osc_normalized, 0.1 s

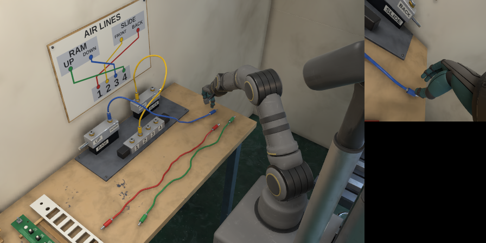R 533 -299 910, -1 -13 -99, 91 -41 4, 28, tips 12 20 105, 18 60 105, 4 60 106. Base. Camera -116 695 1900, 46 -57 -68, -78 -62 0

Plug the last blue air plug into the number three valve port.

[0.006, -0.016, -0.006, 0.013, -0.009, -0.027, 0.31, 0.000, 0.000, 0.000, 0.000, 0.000, 0.000, 0.000, 0.000, 0.000, 0.000, 0.000, 0.000]
